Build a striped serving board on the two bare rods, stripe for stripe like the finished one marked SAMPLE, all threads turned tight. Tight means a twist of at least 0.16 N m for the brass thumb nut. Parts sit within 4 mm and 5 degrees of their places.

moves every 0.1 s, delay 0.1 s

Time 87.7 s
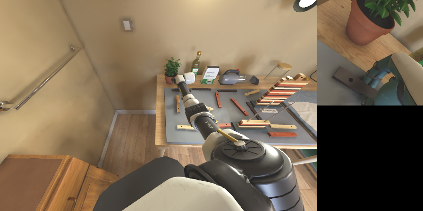C551 R548657425500600500501500600018t515531624i524563625m506563625r490540564l479539558e546602321 E471549

Rr500500497
R500498498i499490497m500491497l501500498
Rr500500497l500500498
Rl500500498
Rr500501497l500500498
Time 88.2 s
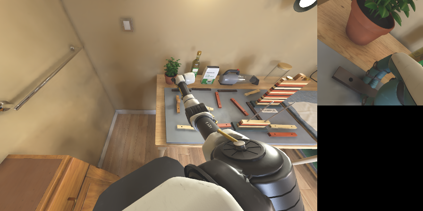C551 R548657425500600500501500600017t515531624i524563625m507563625r490540560l479540554e546602320 E471549

hold
R500496498m499491496r500501497l500501498
R500487498
R500474498
R502455496501497500500r500501499l500501499
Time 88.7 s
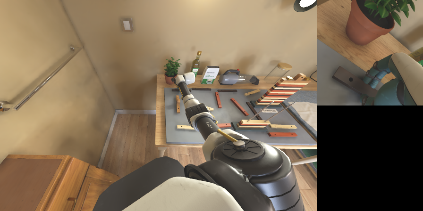C551 R548655424500600500501500600017t515531624i524563625m506563625r490541557l478541552e547602320 E471549

R505442491500493500500
R509434487500488500500
R512431485500485500500
R513431483500484500500
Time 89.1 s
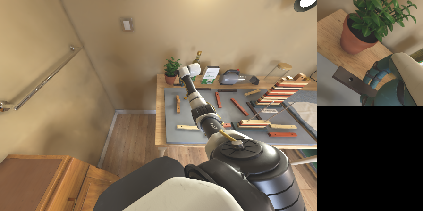C551 R551634422500600500491500600017t515531624i524563625m506563625r490542556l478542551e559600319 E471549

R513430483499483500500
R512430483499483500500
R512430484499484501500
R511431484500485501500
